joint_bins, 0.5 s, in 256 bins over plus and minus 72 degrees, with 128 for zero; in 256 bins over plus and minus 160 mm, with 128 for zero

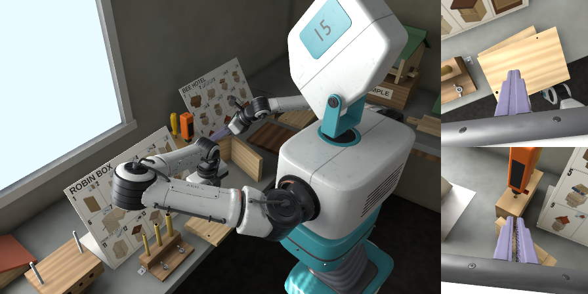R joints 72 37 -80 100 -135 57 46, 625 -81 149, 65 30 -70, 42 -91 0, 6. L joints 111 46 -119 126 -92 63 76, 386 154 120, 12 -11 -99, -5 -99 10, 0. Torso joints 379. Base. Camera -256 675 985, 59 -53 -61, -67 -74 -1

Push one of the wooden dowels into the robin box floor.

128 128 128 128 128 128 128 34 128 128 128 128 128 128 128 1 128 128 128 128
